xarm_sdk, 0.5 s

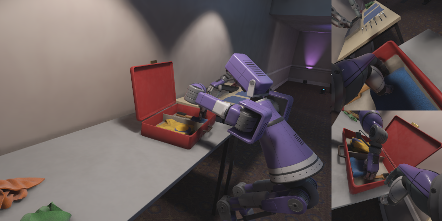R 558 -285 184, 4 8 -100, 53 84 9, 37, tips 15 21 124, 21 72 125, 4 73 126, -12 72 122. L 536 -124 43, -5 17 -98, -26 95 18, 36, tips 15 -21 124, 21 -73 126, 4 -72 125, -12 -72 122. Base. Camera -317 1262 604, 62 -72 -31, -73 -67 9
right.set_servo_cartesian([557.9, -284.7, 183.6, 175.0, -0.2, 148.0])
right.set_gripper_position(324)
right.move_thumb(14.9, 21.0, 124.5)
right.move_index(21.3, 72.5, 125.3)
right.move_middle(4.3, 72.7, 125.7)
right.move_ring(-12.0, 72.5, 121.8)
left.set_servo_cartesian([535.9, -123.6, 42.8, 169.8, 0.0, -164.7])
left.set_gripper_position(318)
left.move_thumb(15.1, -21.3, 124.2)
left.move_index(21.3, -72.6, 125.5)
left.move_middle(3.5, -72.0, 125.2)
left.move_ring(-12.5, -71.8, 121.7)
base.move(0.0, 0.0, 0.0)

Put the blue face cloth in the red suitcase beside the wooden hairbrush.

right.set_gripper_position(325)
right.move_thumb(14.7, 20.9, 124.4)
right.move_middle(4.3, 72.6, 125.7)
right.move_ring(-11.9, 71.8, 121.8)
left.set_servo_cartesian([536.7, -126.6, 65.9, 173.5, 0.1, -164.7])
left.set_gripper_position(298)
left.move_thumb(15.2, -22.7, 124.2)
left.move_index(21.3, -70.9, 125.5)
left.move_middle(3.5, -71.7, 125.2)
left.move_ring(-12.3, -71.9, 122.0)
base.move(0.0, 0.1, 0.0)
